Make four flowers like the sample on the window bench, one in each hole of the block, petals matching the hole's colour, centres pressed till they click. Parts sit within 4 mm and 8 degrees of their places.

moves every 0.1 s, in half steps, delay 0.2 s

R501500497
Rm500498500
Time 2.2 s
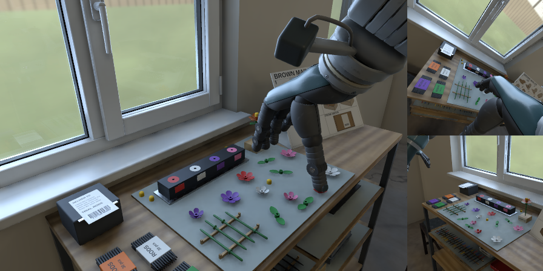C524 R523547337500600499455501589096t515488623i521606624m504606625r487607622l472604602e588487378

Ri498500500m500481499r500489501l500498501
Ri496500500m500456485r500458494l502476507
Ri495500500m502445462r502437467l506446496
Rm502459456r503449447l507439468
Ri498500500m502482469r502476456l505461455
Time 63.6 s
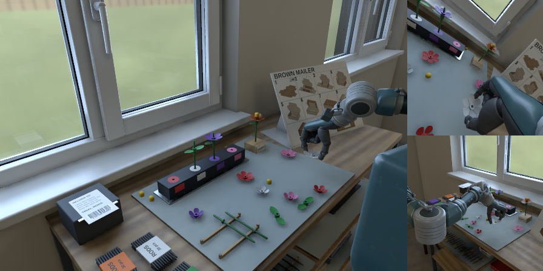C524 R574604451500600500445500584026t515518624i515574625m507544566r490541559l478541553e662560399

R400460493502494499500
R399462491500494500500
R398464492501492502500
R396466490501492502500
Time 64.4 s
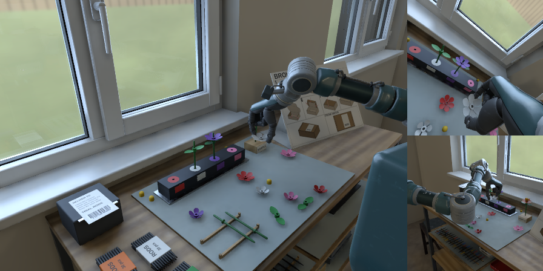C524 R532589449500600500438500578026t515518624i515574625m507544566r490541559l478541553e624561418

R395478492500494500500
R396482490500494500500
R398488489501494502500
R404492491503494501500
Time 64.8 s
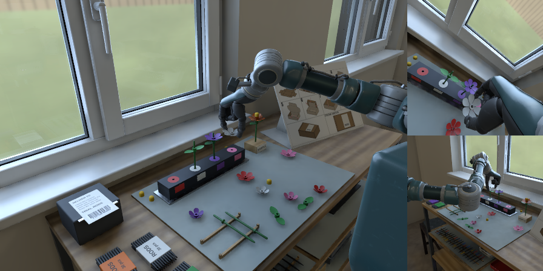C524 R510584448500600500434501575026t515517625i515573625m507544566r490542559l478541553e603557420

R419500493503494501500
R436510493
R459516495501498502500
R479516497
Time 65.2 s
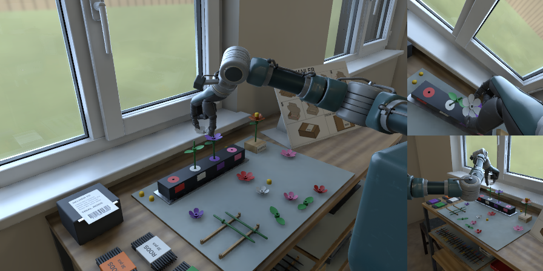C524 R491584447500600500431500573026t515517625i515573625m507544566r490542559l478541553e587556418

R492510498
hold
R498498497500500500500
R500498496
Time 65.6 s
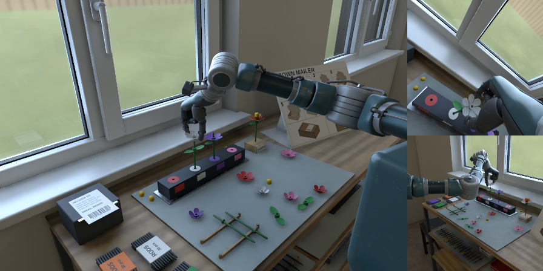C524 R487586447500600501431499572026t515517625i515573625m507544566r490542559l478541553e585557417

R500500496
R499504498498498494500
R497508499496496491500
R496510500497496492500
R499514498e497498499
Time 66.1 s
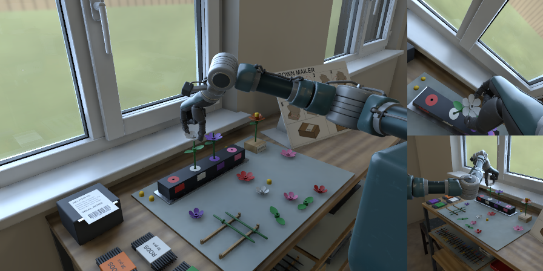C524 R487587447502600500430502572026t515517625i515573625m507544566r490542559l478541553e583557417

R501518497
R500522496
R498524494
R498524494t501505499i500496499
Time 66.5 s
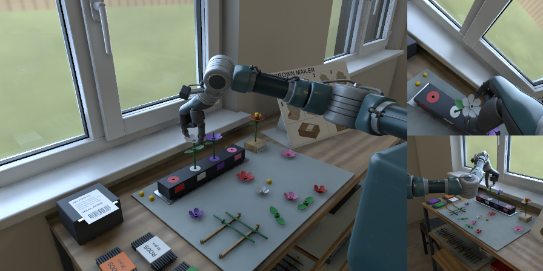C524 R487590447505600499429504571026t515517625i515573625m507544566r490542559l478541553e583557417

R501514497t500502500i500499500
Rt500499500i500501500
Ri500501500
Rt500498500i500502500
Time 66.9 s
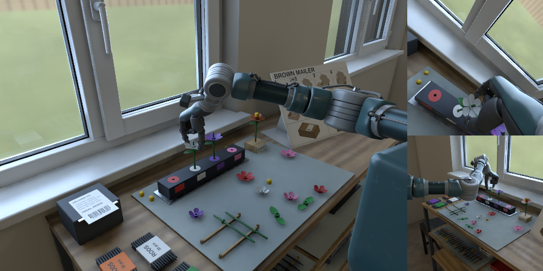C524 R487594446505600499429504571027t516517625i515574625m507544566r490542559l478541553e584559416

Rt500497500i500502500
Rt500494500i500506500m500500501r500500501l500500501
Rt500496500i500506500m500500504r500500503l500500502
Rm500500506r500500504
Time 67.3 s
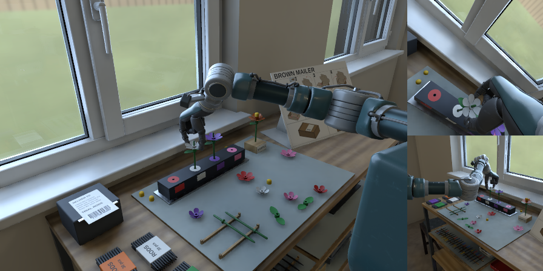C524 R487594446505600499429504571031t516514625i515577626m507544566r490542559l478541553e583559416

Rm500500505
Rm500500504r500500502l500500502
Rr500500502
hold
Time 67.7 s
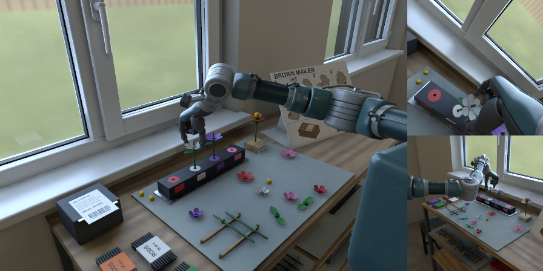C524 R487594446505600499429504571037t515511625i515582625m507544572r490542562l478541555e583559416

Rr500500502l500500502
hold
R500496496r500499501
R500482496r500499501l501499501
R498466497
R499460498
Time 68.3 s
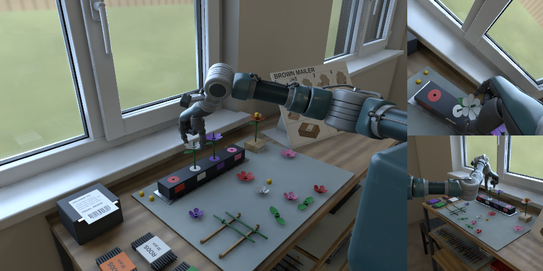C524 R487594446505600499429504571037t516511625i515582625m507544574r490541565l478540558e583559416

R501466497
R501480497
hold
hold
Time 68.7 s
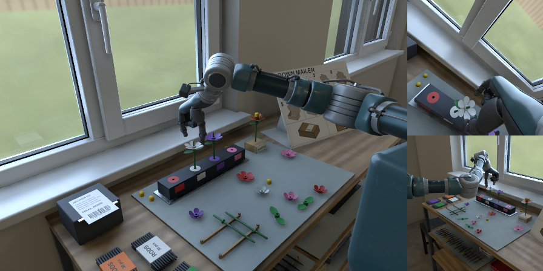C524 R487587446505600499429504571037t516511625i515582625m507544574r490540566l479540559e583556417

hold
Ri500502500m500500501
Rt499495501i502507501m499501512
Rt499486500i505513501m498509532
Rt500480499i506519499m499537547
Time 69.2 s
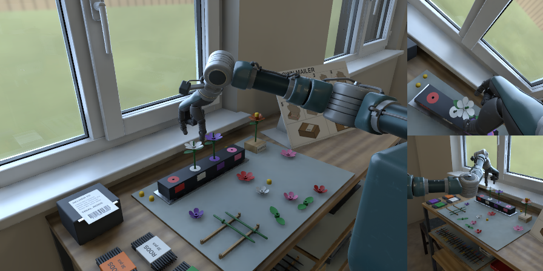C524 R487586446505600499429504571039t515510625i515585626m506543577r490540566l479539559e583556417

Rt500482498i506516498m500559538
Ri504510498m502546518
Ri503504499m502529502
Rm501511499
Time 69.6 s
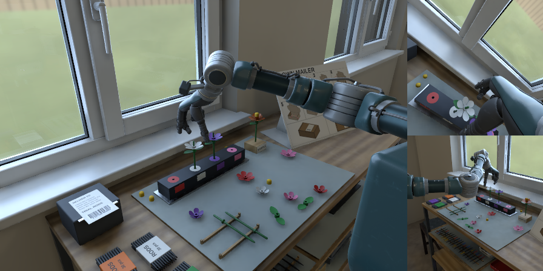C524 R487586446505600499429504571096t515489623i522605625m506595626r490540566l479539559e583556417

hold
hold
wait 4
R499484491t500508502i500498501m500498500
R500474478500502500500t500513502i500492501m500493500
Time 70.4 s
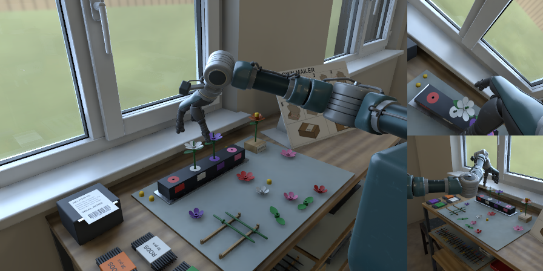C524 R487586446505600499429504571096t515488623i524606624m507606625r490540566l479539559e583556417

R501480447501504502500t500516501i500489501m500488500
R504504417501506502500t500512500i500488500m500488500
R506530401501506502500t500510500i500489500m500488500e510522501
R505550400501508502500t500511500i500489500m500488500e506530498
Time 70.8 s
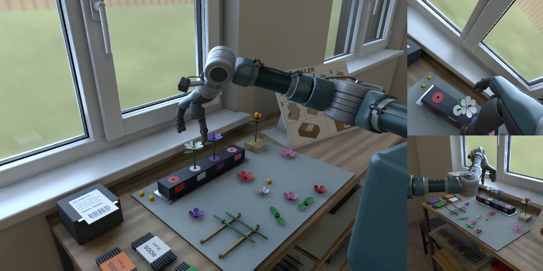C524 R487584437504600499431503572075t515504625i524594626m507595625r490540566l479539559e584555417

R505564404501508502500t500507500i500488500m500488500e500536496
R504574407501508502500t500506500i500490500m500489500
R503578415499508503500i500495500m500495500
R504582424499508503500t500503500i500497500m500497500
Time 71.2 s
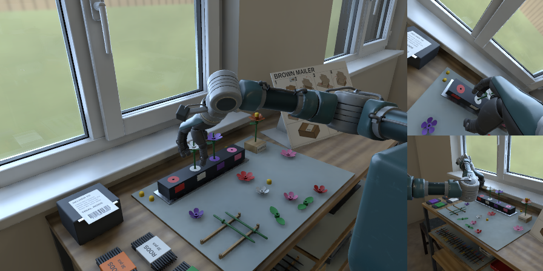C524 R488596417502600500435501576051t515513625i524580625m506580626r490540566l479539559e584563416

R503578441501506502500t500501500i500498500m500498500
R502570456500506500500t501510498i499493499m500493498r500500498l500500499
R500552474t500502500i500498500m500498500r500499500l500499500e495522492
R499534487t500499500i500501500m500501500r500500501e500512496
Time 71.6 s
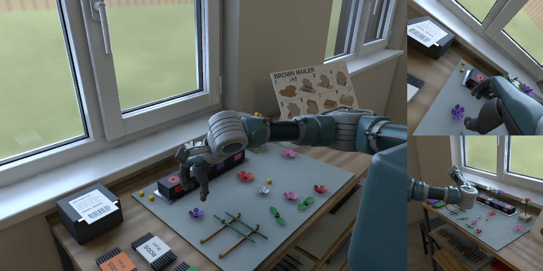C524 R489612405500600500439500579043t515517624i524575625m506575625r490540565l479539559e583573413

R500516496l500500501
Rt500498500m500502500
Ri500501500
hold
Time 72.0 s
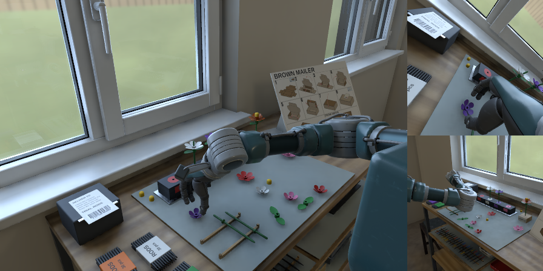C524 R489617403501600500439501580044t515517624i524577625m507577625r490540566l478539560e582575412

R499500498
R499512498
R499524498
R501528497
R501524497501500502500
R501514497
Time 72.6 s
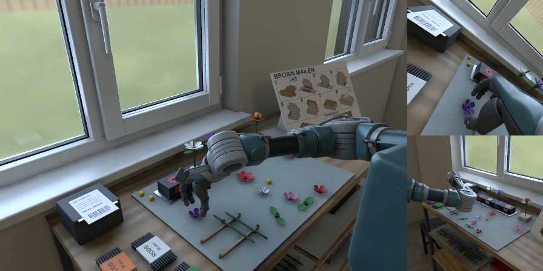C524 R489620403501600500439501580044t515517624i524577625m507577625r490540566l478539560e583577412

hold
R498500497
Rt500503500i500497500m500497500
Rt500505500i500495500m500495500
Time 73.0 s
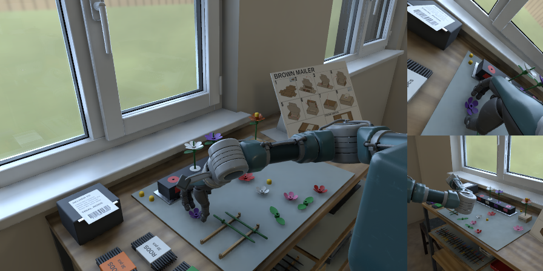C524 R489623403500600500439500580044t515517624i524577625m507577625r490540566l478539560e583578412

Ri500495500
Rt500504500i500495500m500495500
Rt500504500i500495500m500495500
Rt500499500i500499500m499500500
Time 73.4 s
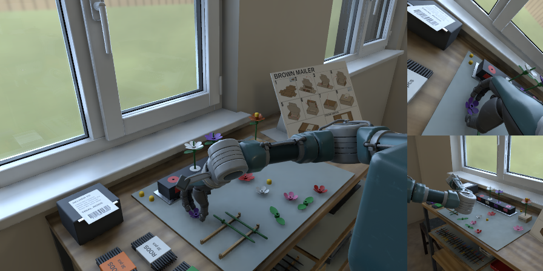C524 R489623403500600500439500580036t515521624i524572625m506572625r490540566l478539560e583578412

Rt500501500r500500499l501500499
Rm500501500r500500498
Rt500504500i500499500m500498500l500500498
Rr500500498
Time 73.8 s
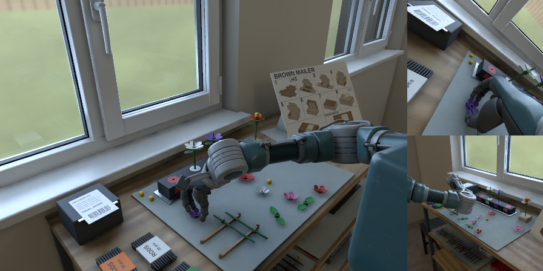C524 R489623403500600500439500580036t515520625i524571626m506572625r490540566l479539559e583578412

Rl500500499
hold
R501498497
R500486500
R501468502500498500500
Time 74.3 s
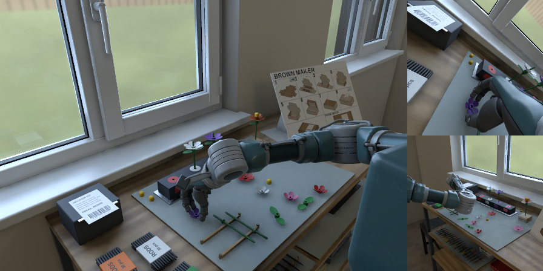C524 R489623403500600500439500580035t515521625i524571626m506571626r490540564l479539557e583578412

R503440508500492500500
R504418517502488499500e510452520
R507406533502484499500e520440523
R511406550500482500500
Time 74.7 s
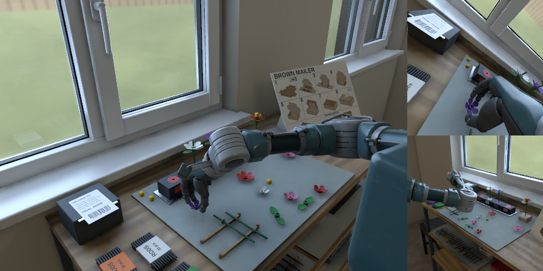C524 R489612405500600500436500577035t515521625i524571626m506571626r490540564l479539557e584572414

R513414565500482500500
R518426576500482500500
R519438585500482500500
R520446590500482500500
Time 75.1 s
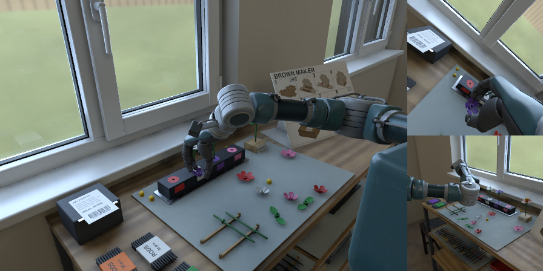C524 R492594418500600500427500568035t515521625i524571626m506571626r490540564l479539557e591562418

R520454594500482500500
R521464596500482500500
R523474599500482500500
R521482596501482502500
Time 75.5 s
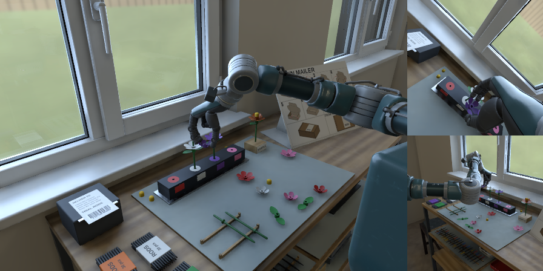C524 R497584439500600500419500558035t515521625i524571626m506571626r490540564l479539557e597557419

R519496585503484501500
R514506570503488501500
R509514544
R504516521500498500500e496502500
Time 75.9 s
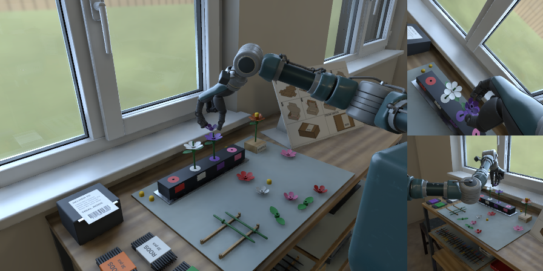C524 R501583457500600500413500549035t515521625i524571626m506571626r490540564l479539557e598556420

R502510506e498496501
Re500498500
hold
hold
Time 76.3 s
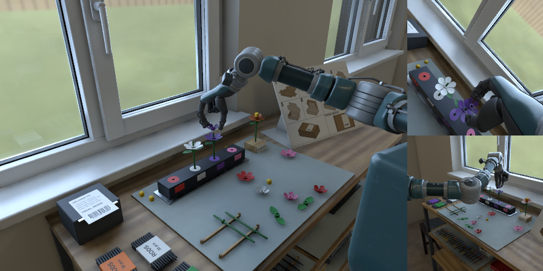C524 R502585461500600500412500548035t515521625i524571626m506571626r490540564l479539557e598556420

R500504496504498500500
R500510496
R500512496
R500512496
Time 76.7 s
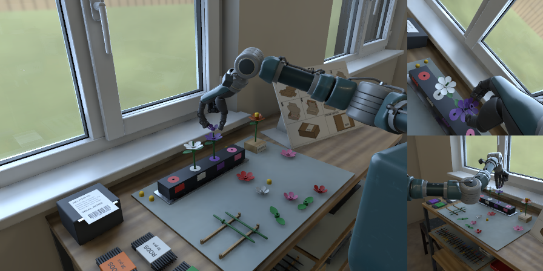C524 R502586460500600502412499547035t515521625i524571626m506571626r490540564l479539557e599557420

R500512496
R501514497
R501514497
R501514497t500502500m500499500
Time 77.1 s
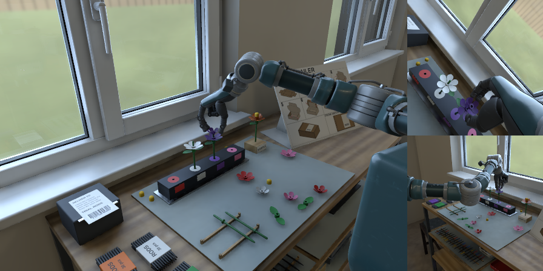C524 R502589460500600502412499547035t515521625i524571626m506571626r490540564l479539557e599559419

Rt500501500i500499500
R500504496t500499500i500501500m500501500
R498500497t500499500i500502500
Rt500498500i500503500m500502500
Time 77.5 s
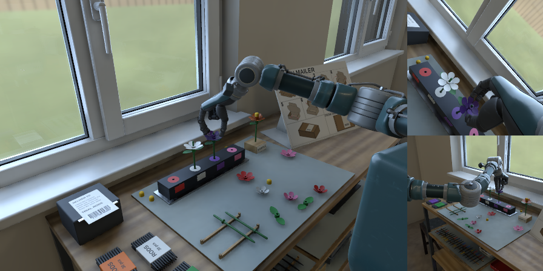C524 R502591460500600502412499547036t515520625i524571626m506571626r490540564l479539557e600560419

Rt500497500i500503500m500503500
Rt500496500i500505500m500505500r500500501
R501498497l500500501
Rt500499500i500502500r500500502l500500502
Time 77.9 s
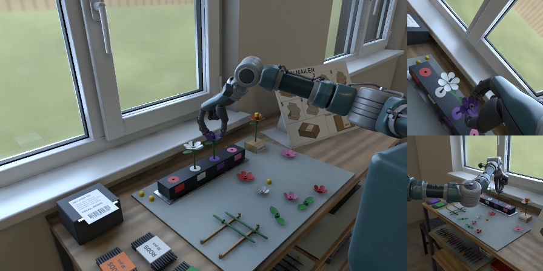C524 R502591460500600502412499547042t515518625i524575626m506575626r490540564l479539557e599560419

hold
Rm500500499
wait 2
Rt500500499
hold
R500496496
R500484496
R503470493
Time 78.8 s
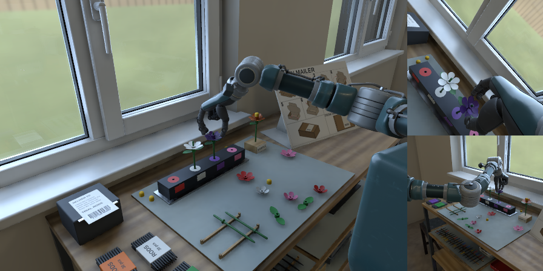C524 R502591460500600502412499547045t515517624i524577626m506577625r490540566l479539559e600560419

R519458478502494499500
R539460461500490500500
R559484443500486500500
R569518434500484500500e585522495
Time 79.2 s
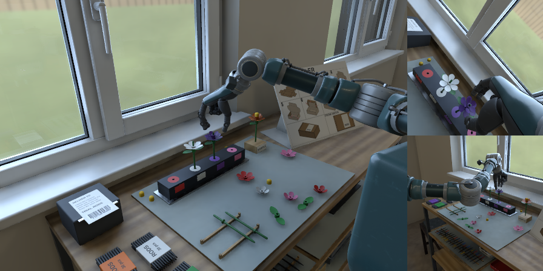C524 R506584456500600502410499544046t515516624i524577626m506577625r490540566l479539559e604558420

R570544431499484498500e591528489
R567556433497484499500
R563564436497484499500
R561568439497482499500
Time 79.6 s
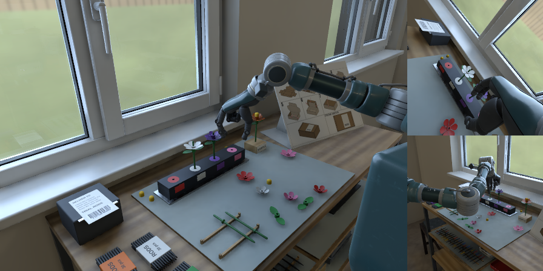C524 R520591443499600502406499534046t515516624i524577626m506577625r490540566l479539559e622563418

R556572443499482498500
R550576449499484498500
R539572461499486498500
R528562473497490499500
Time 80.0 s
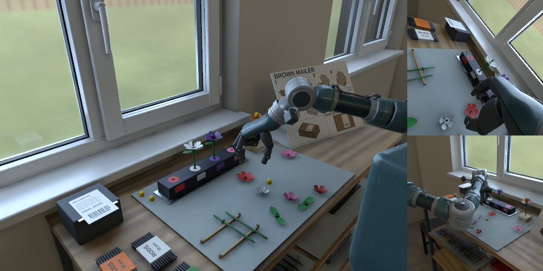C524 R532606431499600501402499522046t515516624i524577626m506577625r490540566l479539559e636570412

R515546483499494498500
R507532488499496498500
R501514494
hold
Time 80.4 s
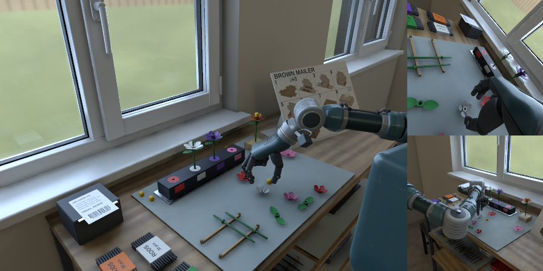C524 R536616427500600500401500516046t515516624i524577626m506577625r490540566l479539559e641573409

hold
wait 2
R499512498
R499526498e503504498
R499530498
